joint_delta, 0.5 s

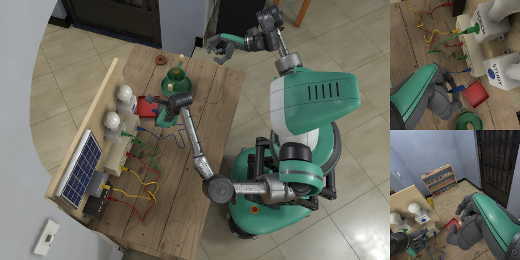R joints 139 54 -63 122 -102 103 -51, 456 -138 429, 61 53 -59, 66 -75 0, 13, tips 17 27 106, 17 67 108, 6 44 74, -10 40 66, -22 39 60. L joints 111 19 -65 79 74 -103 155, 631 8 233, 38 -64 -66, -10 -74 66, 2, tips 18 -34 106, 19 -57 108, 7 -44 64, -10 -42 58, -21 -41 52. Torso joints 145. Base. Camera 441 635 1423, 3 -43 -90, -99 -14 4

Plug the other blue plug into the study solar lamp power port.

R500500500500500500500501t500500500i500500500m500500500r500500500l500500500 L510454491388478519465499t501494497i501507496m500499499r500500499l500499499 B500500500
